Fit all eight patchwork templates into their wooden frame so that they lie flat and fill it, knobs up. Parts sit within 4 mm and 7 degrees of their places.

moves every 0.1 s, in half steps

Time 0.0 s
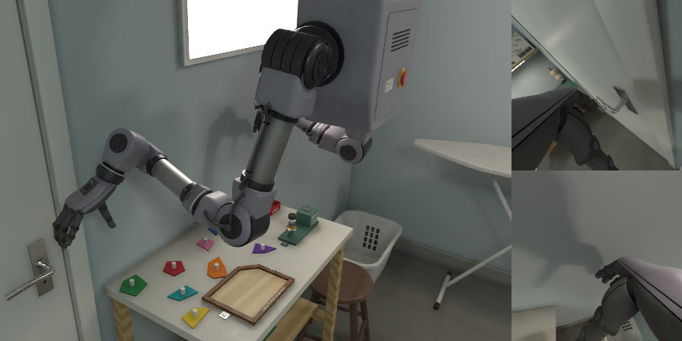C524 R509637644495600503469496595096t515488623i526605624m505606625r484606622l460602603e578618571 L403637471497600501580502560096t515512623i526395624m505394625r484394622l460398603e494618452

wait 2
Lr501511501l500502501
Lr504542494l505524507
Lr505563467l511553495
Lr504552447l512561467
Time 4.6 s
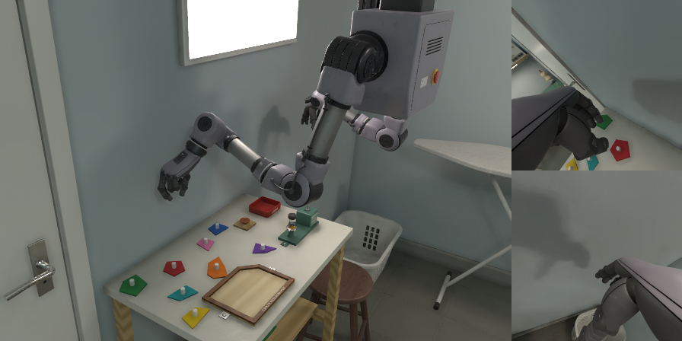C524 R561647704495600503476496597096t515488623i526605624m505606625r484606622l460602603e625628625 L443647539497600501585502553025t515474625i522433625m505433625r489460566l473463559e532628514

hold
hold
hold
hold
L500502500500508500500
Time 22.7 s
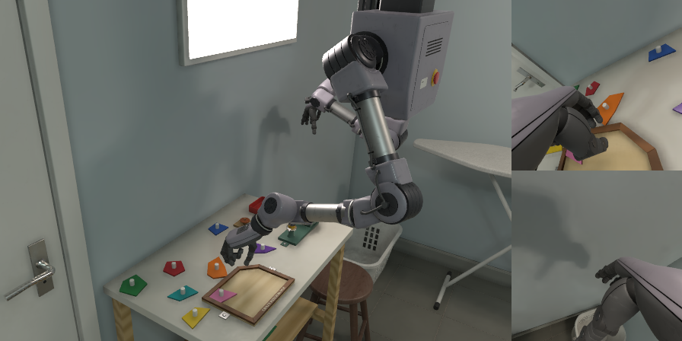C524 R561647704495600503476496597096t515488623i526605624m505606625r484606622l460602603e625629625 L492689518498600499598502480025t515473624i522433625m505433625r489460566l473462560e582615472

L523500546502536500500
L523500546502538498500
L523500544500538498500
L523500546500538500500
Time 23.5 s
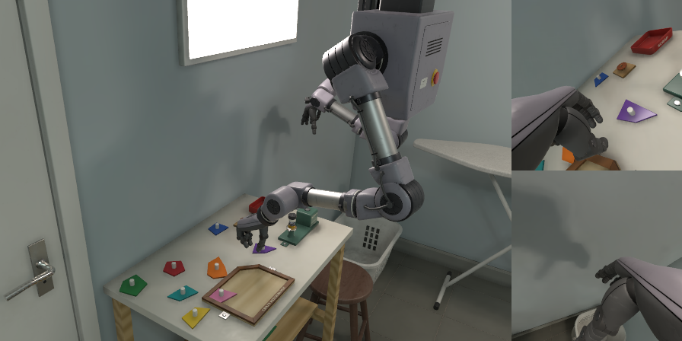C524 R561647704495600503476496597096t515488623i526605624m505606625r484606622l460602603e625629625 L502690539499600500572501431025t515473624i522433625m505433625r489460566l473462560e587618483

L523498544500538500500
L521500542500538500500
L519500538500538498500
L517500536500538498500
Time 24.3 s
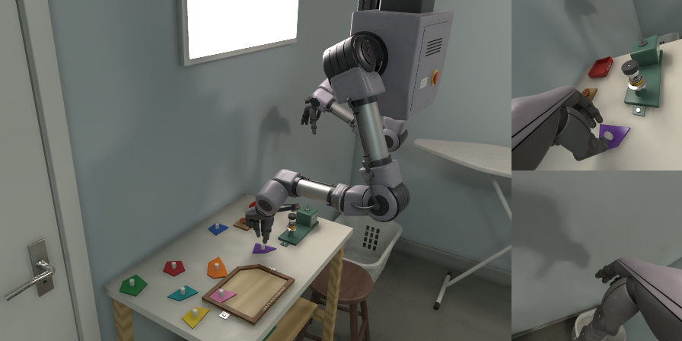C524 R561647704495600503476496597096t515488623i526605624m505606625r484606622l460602603e625629625 L509691553499600500525500403025t515473624i522433625m505433625r489460566l473462560e581623490

L502508500
hold
hold
hold
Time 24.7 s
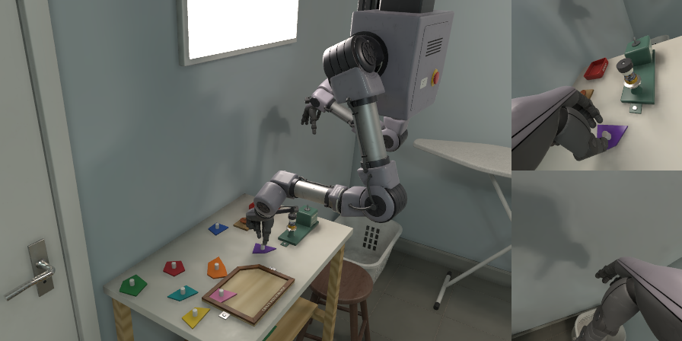C524 R561647704495600503476496597096t515488623i526605624m505606625r484606622l460602603e625629625 L510692553499600500521500402025t515473624i522433625m505433625r489460566l473462560e580624490

L500510500502502498500
L500522500t500498500i500502500m500502500
L498528498t501495499i500503499m500502499l500500499
L500528500t500498500i500502500m500502500l500501500
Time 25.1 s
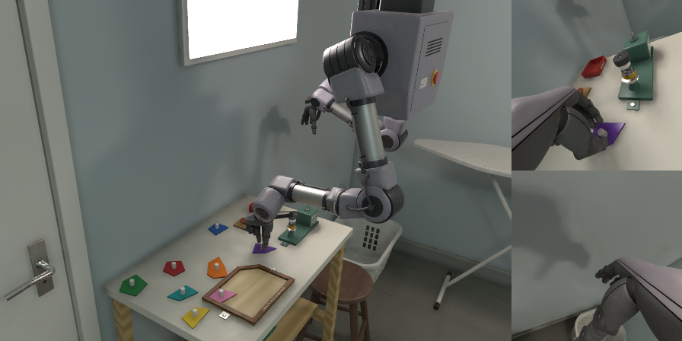C524 R561647704495600503476496597096t515488623i526605624m505606625r484606622l460602603e625629625 L510697553500600501520501402020t515470624i522436625m505435625r489460566l473462559e578624490

L500522500l500501500
L500512500t500497500i500502500m500502500r500500499l500500499
Lt500500501i500501500m500501500r500500501l500499500
L500502500t500499500i500501500m500501500
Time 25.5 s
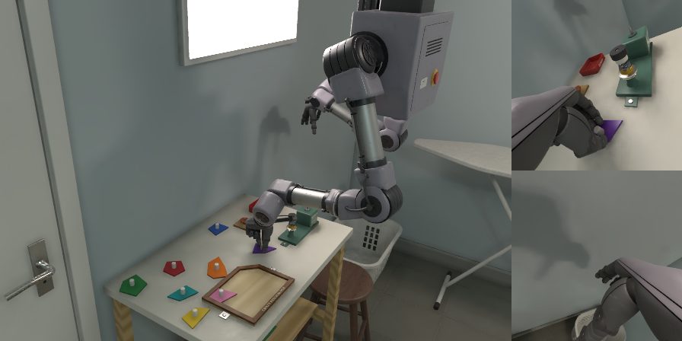C524 R561647704495600503476496597096t515488623i526605624m505606625r484606622l460602603e625629625 L510700553500600501520501402018t515469625i522437625m505436625r489460566l473462559e578625491

Lt500495498i500503499m500503499r500500499l500500499
Lt500497500i500503500m500503500r500500499l500500501
Lt500496500i500504500m500505500r500501500
Lt500499501r500500501l500500501
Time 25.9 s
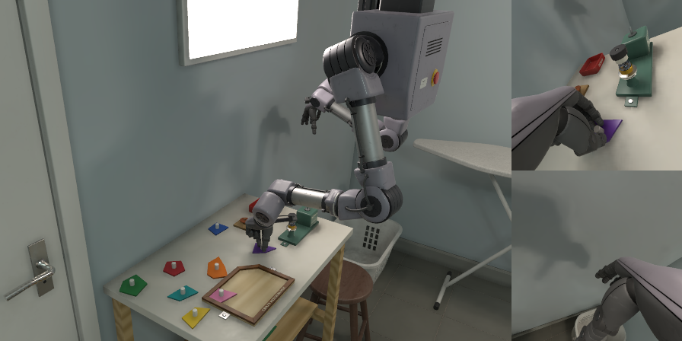C524 R561647704495600503476496597096t515488623i526605624m505606625r484606622l460602603e625629625 L510700553500600501520501402010t515466624i522440625m505440625r489460566l473462560e578625491

Lt500497500i500504500m500505500
Lt500496500i500504500m500505500
Lt500496500i500505500m500503500
Lt500498499i500501499m500501499
Lt501494498i500502499m500502498r500500499l500500499
Lt501489496i500504498m500505497r500500497l500500497
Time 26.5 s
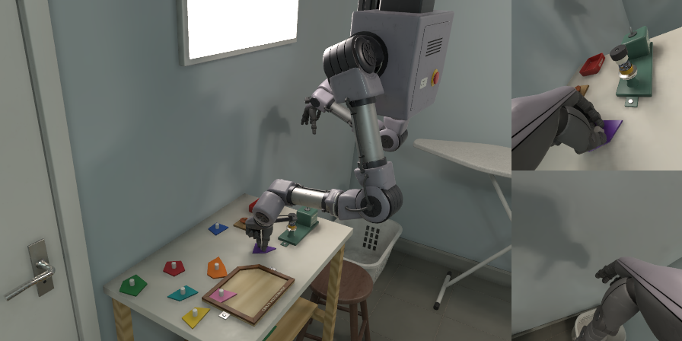C524 R561647704495600503476496597096t515488623i526605624m505606625r484606622l460602603e625629625 L510700553500600501520501402006t515464624i521442625m505443625r489460566l473462559e578625491

L500500500t501489496
Li500506498m500506498r500500497
L500498500r500500497l500500498
L500492500l500500498
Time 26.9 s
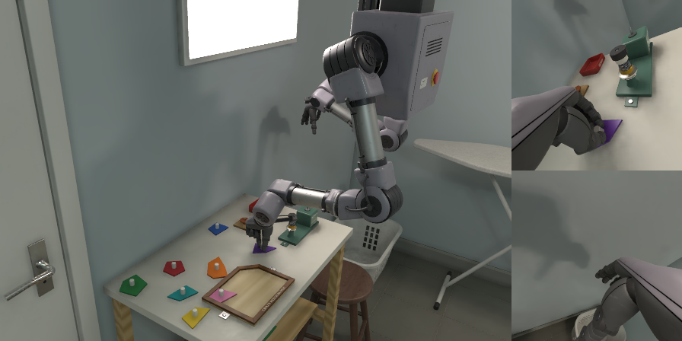C524 R561647704495600503476496597096t515488623i526605624m505606625r484606622l460602603e625629625 L510699553500600501520501402005t515463624i521443625m505444625r489460562l473462556e578625491

L500484500t501490497r500500497l500500498
L500470500r500500497l500500498
L500460500
L500462498r500499497l500499498
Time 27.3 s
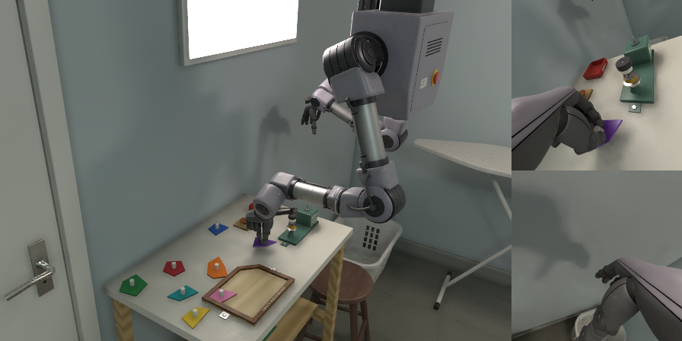C524 R561647704495600503476496597096t515488623i526605624m505606625r484606622l460602603e625629625 L510692553500600501520501402005t515464624i521443625m505444625r489460558l473462554e579624489

L500472500
L500486500
Lr500499499l500499498
hold
hold
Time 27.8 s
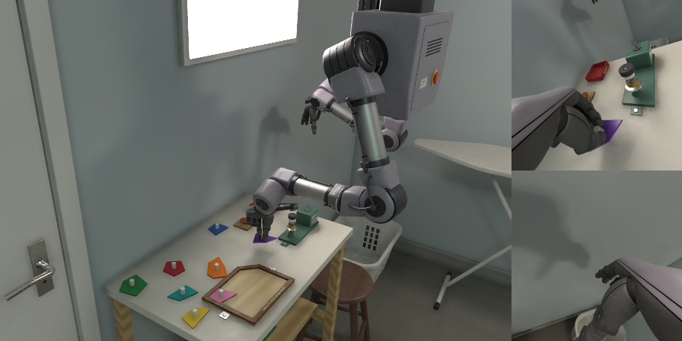C524 R561647704495600503476496597096t515488623i526605624m505606625r484606622l460602603e625629625 L510690553500600501520501402005t515463624i521443625m505444625r488458556l472461551e579623488

L498500500500492500500
L498500496500482500500
L496500488500474500500
L490500478500466500500
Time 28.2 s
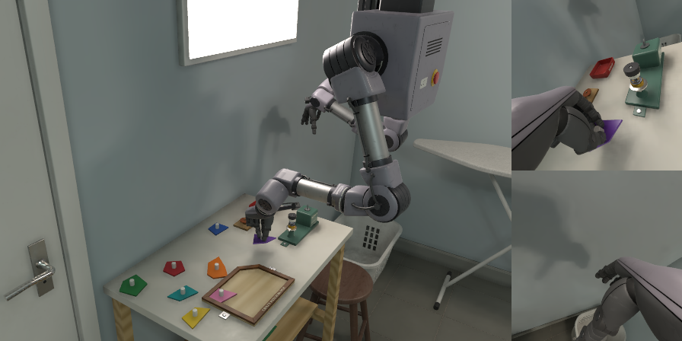C524 R561647704495600503476496597096t515488623i526605624m505606625r484606622l460602603e625629625 L509690552500600501532500405005t515463624i521443625m505444625r488458556l472461551e582622488

L485498466500462500500
L481500456500462500500
L475500448500464502500
L473500442500464502500
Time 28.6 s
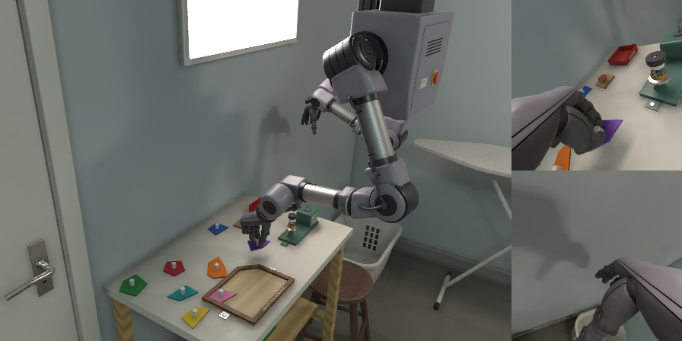C524 R561647704495600503476496597096t515488623i526605624m505606625r484606622l460602603e625629626 L505690543500600501557501418005t515463624i521443625m505444625r488458556l472461551e584619482

L473500440500462502500
L473500438500462500500
L471500438500462500500
L471500440500462502500
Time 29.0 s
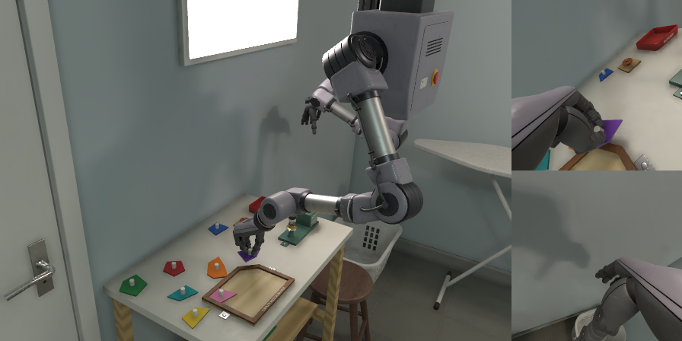C524 R561647704495600503476496597096t515488623i526605624m505606625r484606622l460602603e625629626 L499689529500600502578501437005t515463624i521443625m505444625r488458556l472461551e581614471

L473502440498462502500
L473502438498462502500
L473500440500462502500
L473500442500460500500
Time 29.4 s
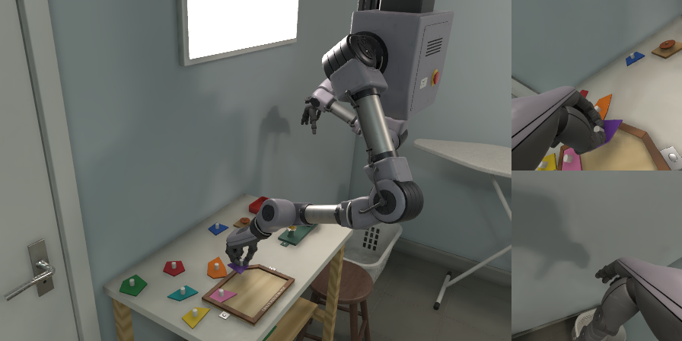C524 R561647704495600503476496597096t515488623i526605624m505606625r484606622l460602603e625629626 L492689516499600501592502462005t515463624i521443625m505444625r488458556l472461551e577610463

L479502452500462500500
L483506462498462502500
L488516474498462502500
L492526486500466500500
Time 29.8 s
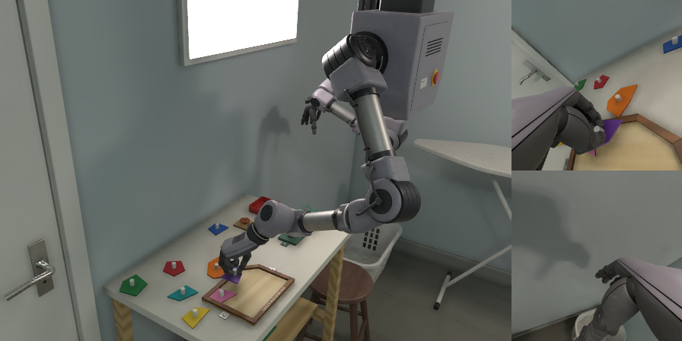C524 R561647704495600503476496597096t515488623i526605624m505606625r484606622l460602603e625629625 L488691507498600501599502489005t515463624i521443625m505444625r488458556l472461551e575610462

L496526494500478500500
L498518498500490500500
L500508498
hold
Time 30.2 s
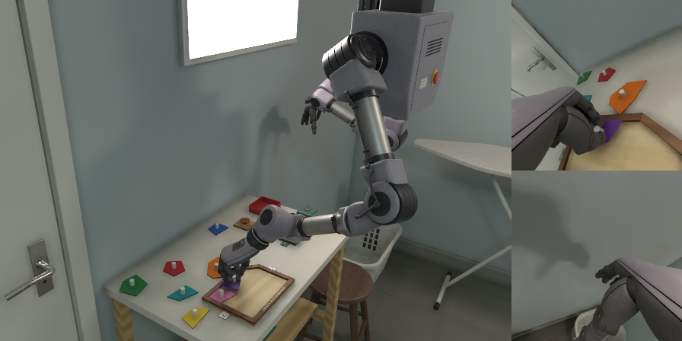C524 R561647704495600503476496597096t515488623i526605624m505606625r484606622l460602603e625629625 L488695506498600501600502500005t515463624i521443625m505444625r488458556l472461551e576613466

hold
L502506502498500502500
L502512502496502502500
L502512502498502502500
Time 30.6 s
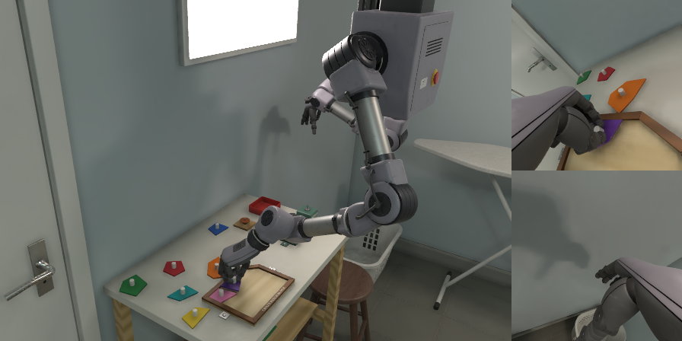C524 R561647704495600503476496597096t515488623i526605624m505606625r484606622l460602603e625629625 L488697506497600499600503500005t515463624i521443625m505444625r488458556l472461551e576613468

L500510500
L498506498
L494504498
L494502498
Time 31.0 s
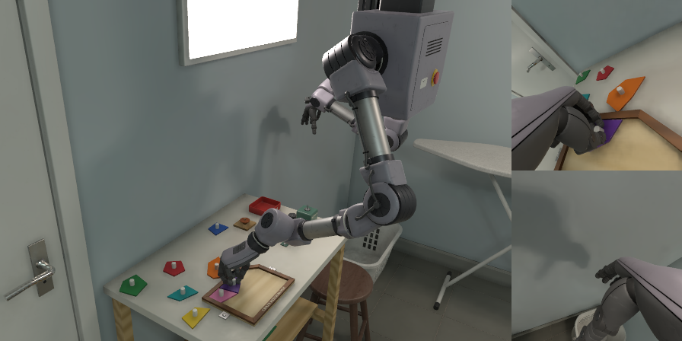C524 R561647704495600503476496597096t515488623i526605624m505606625r484606622l460602603e625629625 L488698506497600499600503499005t515463624i521443625m505444625r488458556l472461551e576614468

L496500500t500492498i500504499m500504498r500499500l500499500
L498500500t500497499i500501499m500501499
Lt500501500i500499500m500499500r500501500l500501500
Lr500501500l500501500
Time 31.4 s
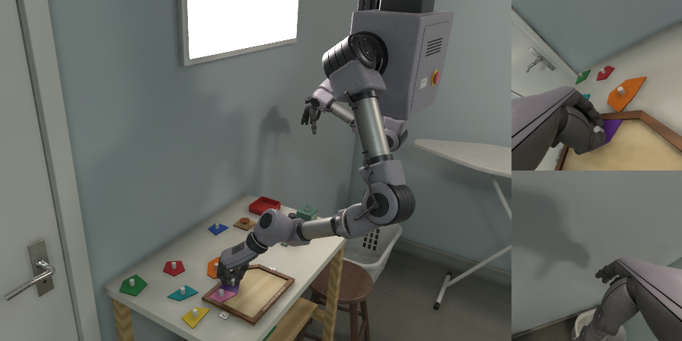C524 R561647704495600503476496597096t515488623i526605624m505606625r484606622l460602603e625629625 L487698506497600499600503499007t515464624i521442625m505443625r488458556l472460551e575614468

Lt500501500i500499500m500499500
Lt500501500i500499500m500499500
Lt500503500i500497500m500497500
Lt500506500i500495500m500493500r500501503l500501502
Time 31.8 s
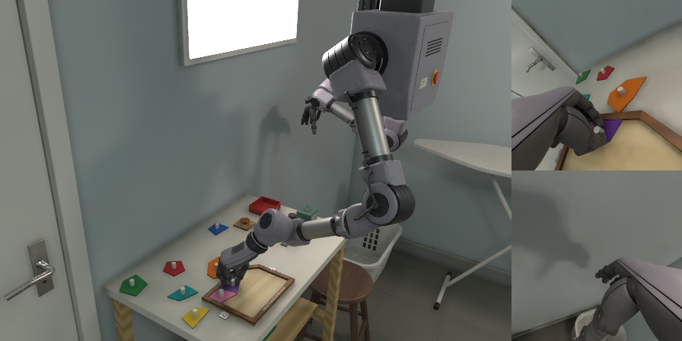C524 R561647704495600503476496597096t515488623i526605624m505606625r484606622l460602603e625629625 L487698506497600499600503499010t515466624i522441625m505441625r488458556l473461551e575614468

Lt500507500m500494500r500501505l500501505
Lt500507500i500497500r500500507l500500506
Lt500504500i500498500m500499500r500501506l500501505
Lt500499500r500501505l500501504
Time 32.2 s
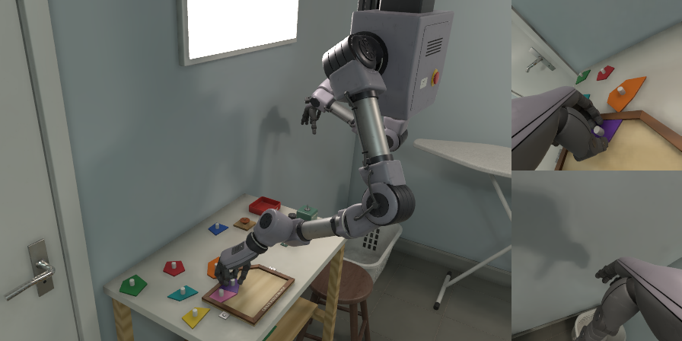C524 R561647704495600503476496597096t515488623i526605624m505606625r484606622l460602603e625629625 L487698506497600499600503499022t515473624i522436625m505435625r489459563l473462557e575614468

hold
hold
L500490500t500501500i500498500m500498500
L500478500500502500500
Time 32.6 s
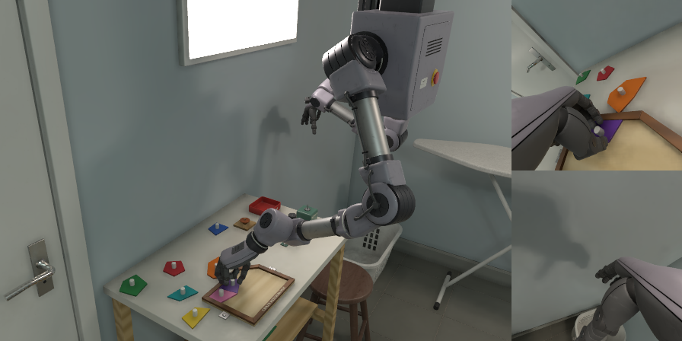C524 R561647704495600503476496597096t515488623i526605624m505606625r484606622l460602603e625629625 L487697506497600499600503499021t515471624i522435625m505435625r489460566l473463559e576614468

L498466502500510500500i500498500
L498458506500518500500
L496468516500528500500
L496486528500534498500
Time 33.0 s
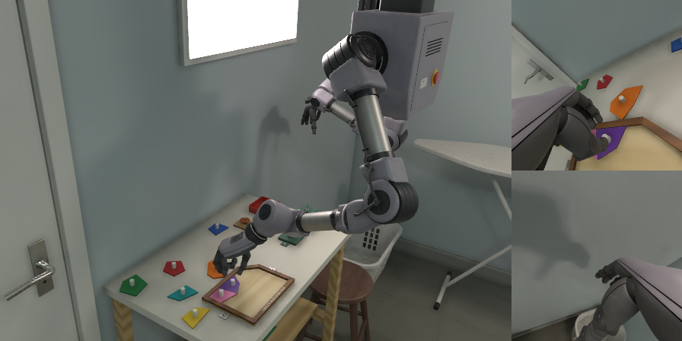C524 R561647704495600503476496597096t515488623i526605624m505606625r484606622l460602603e625629626 L487690507497600499599503486024t515473624i522433625m505434625r489460566l473463559e574610462

L491496546500538498500
L487500558500538500500
L485500566500538500500
L483500572500538500500
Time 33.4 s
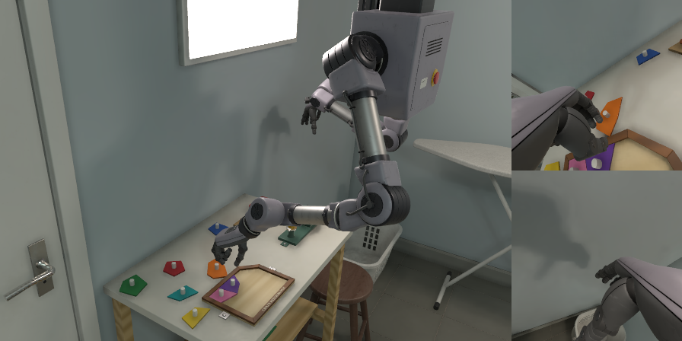C524 R561647704495600503476496597096t515488623i526605624m505606625r484606622l460602603e625629625 L484690519497600500591503458025t515473624i522433625m505433625r489460566l473463559e571614467

L483500572500538498500
L485498574500538498500
L485498574500538500500
L483500574500538500500
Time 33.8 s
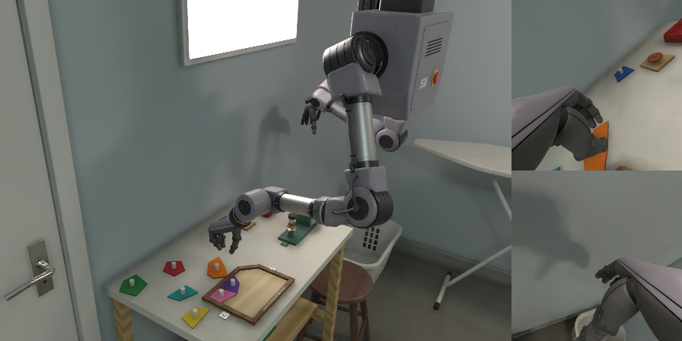C524 R561647704495600503476496597096t515488623i526605624m505606625r484606622l460602603e625629625 L481690536498600500576502434025t515473624i522433625m505433625r489460566l473463559e566622477

L483500574500538498500
L483498572500538498500
L483500574500540500500
L485500574500538500500
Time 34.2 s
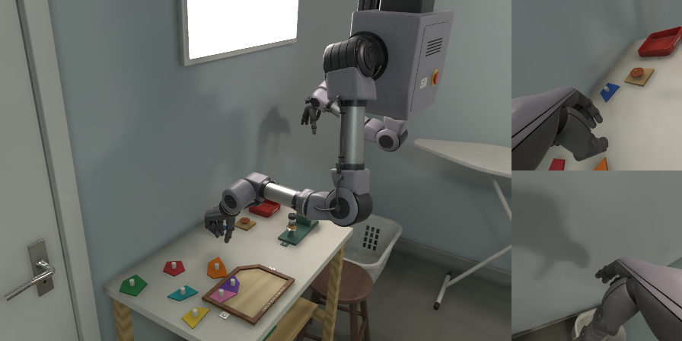C524 R561647704495600503476496597096t515488623i526605624m505606625r484606622l460602603e625629625 L477690552498600501553502415025t515473624i522433625m505433625r489460566l473463559e558627490

L485500574500538498500
L483500574500538498500
L483498574500538500500
L483498572500538500500
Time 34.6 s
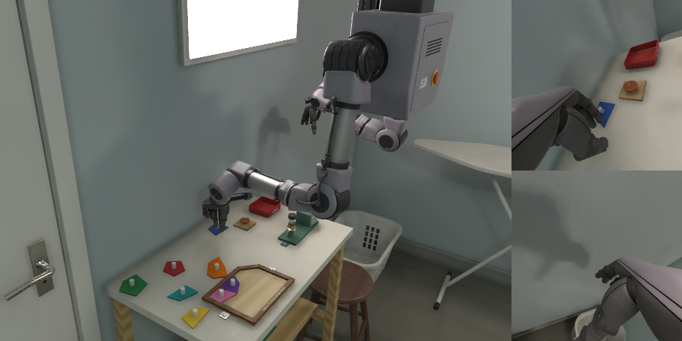C524 R561647704495600503476496597096t515488623i526605624m505606625r484606622l460602603e625629625 L474690568499600501527501404025t515473624i522433625m505433625r489460566l473463559e548630505

L485500566500536500500
L485500560498538500500
L491506544498538500500
L493510532500536500500
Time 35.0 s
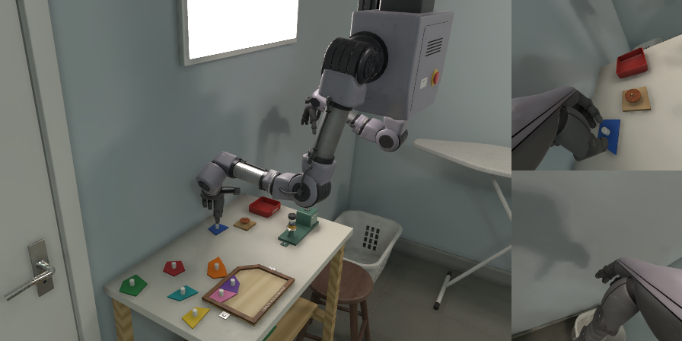C524 R561647704495600503476496597096t515488623i526605624m505606625r484606622l460602603e625629625 L471690581499600500498500400025t515473624i522433625m505433625r489460566l473463559e537629519

L496514518500528498500
L498512508500520500500
L500506502500512500500
hold
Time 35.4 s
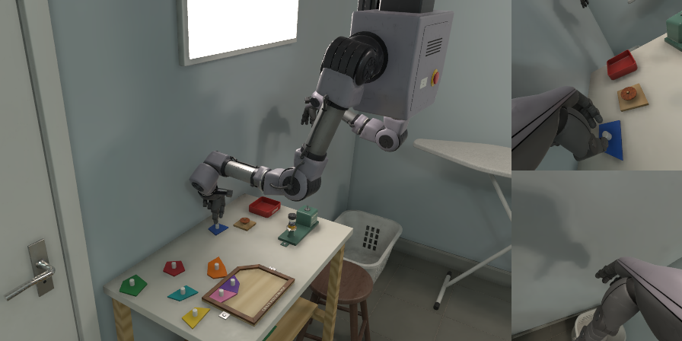C524 R561647704495600503476496597096t515488623i526605624m505606625r484606622l460602603e625629625 L470692584500600500481500402025t515473624i522433625m505433625r489460566l473463559e532628524

hold
hold
L498512500500498500500
L498524502t500499500i500501500m500502500
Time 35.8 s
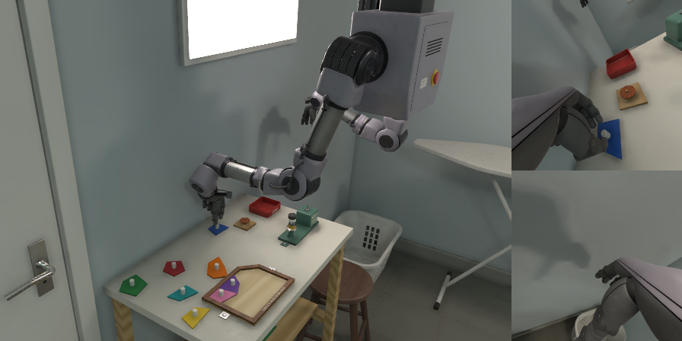C524 R561647704495600503476496597096t515488623i526605624m505606625r484606622l460602603e625629625 L470694584500600500482500402025t515473624i522433625m505433625r489460566l473463559e532628524

L500528502t500498500
L500528500t501493499i500502500m500503499r500499498l500499499
L500520500t500498500m500502500r500500501l500499500
L500512500i500501500m500501500r500500501
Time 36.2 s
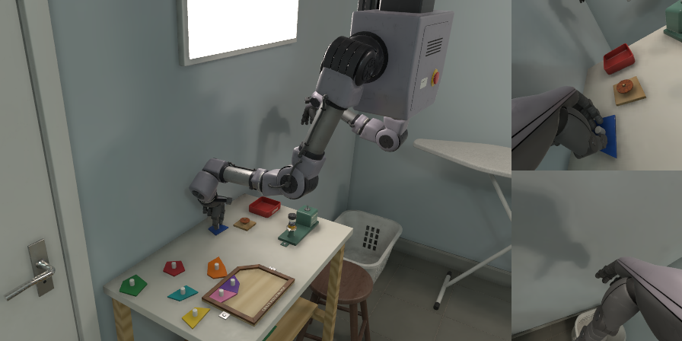C524 R561647704495600503476496597096t515488623i526605624m505606625r484606622l460602603e625629625 L470699584500600500482500402018t515469624i522435625m505436625r489460565l473462559e531627525

Lt500497499i500502499m500503499r500500499l500500499
Lt500500501i500502500m500501500r500499500l500500501
L500500500t500498500i500501500m500501500l500501500
Lt500495499i500502500m500502499r500500499l500500499
Lt501490497i500505499m500506498r500500497l500500497
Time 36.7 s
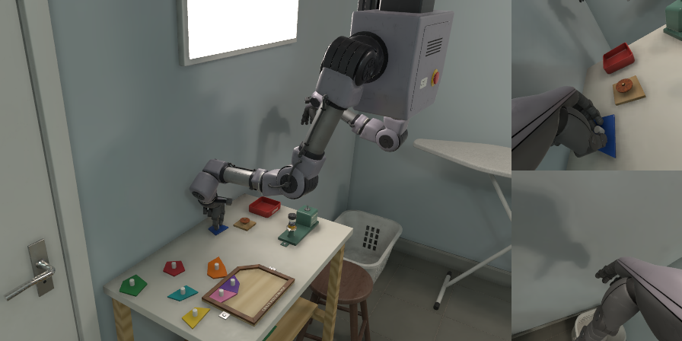C524 R561647704495600503476496597096t515488623i526605624m505606625r484606622l460602603e625629625 L470700584500600500482500402012t515466623i522437625m505439624r489459565l473462558e531627525

hold
Lr500500497l500500498
Lt500495499r500500497l500500498
Li500503499m500503499l500500498
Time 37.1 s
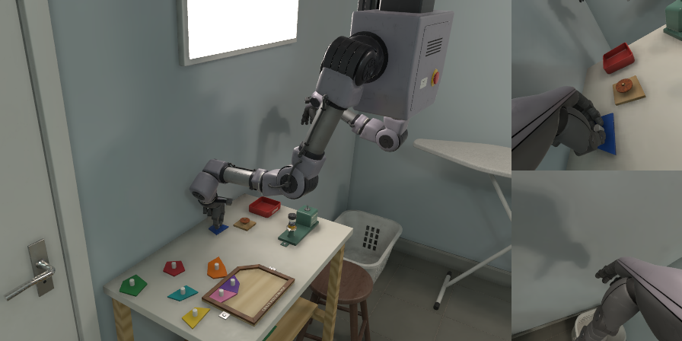C524 R561647704495600503476496597096t515488623i526605624m505606625r484606622l460602603e625629625 L470700584500600500482500402006t516462623i522440624m505442624r489459561l473462555e531627525

Lr500500497l500500498
L500498500t500495498i500504499m500504499l500499498
L500492500t500494498r500499497l500499498
L500484500l500499498
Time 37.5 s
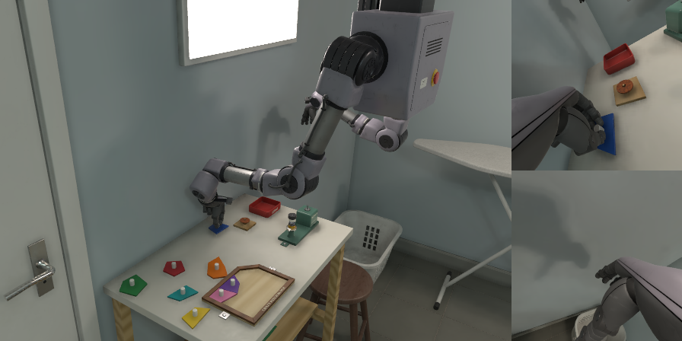C524 R561647704495600503476496597096t515488623i526605624m505606625r484606622l460602603e625629625 L470698584500600500482500402006t516462623i522440624m505442624r488459558l473461553e531627525

L500470500r500499498l500499498
L500460500r500499499
L500464500r500499499l500499499
L500474500
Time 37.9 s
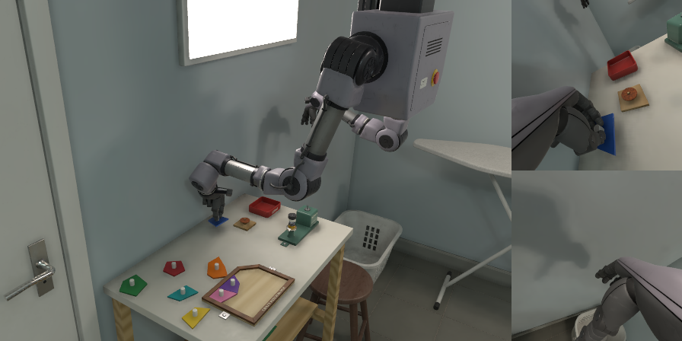C524 R561647704495600503476496597096t515488623i526605624m505606625r484606622l460602603e625629625 L470691584500600500482500402006t515462623i522440624m505442624r488458556l472460551e532628524

L500484500
hold
hold
hold
L500500500500474500500
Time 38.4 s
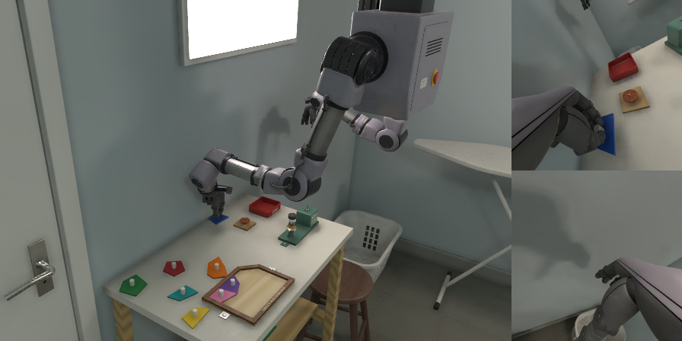C524 R561647704495600503476496597096t515488623i526605624m505606625r484606622l460602603e625629625 L470690584500600500482500402006t515462623i522440624m505442624r488457556l472460551e532628523

L500500500500446500500
L504502500500422500500
L500502500500410500500
L500500500500408500500
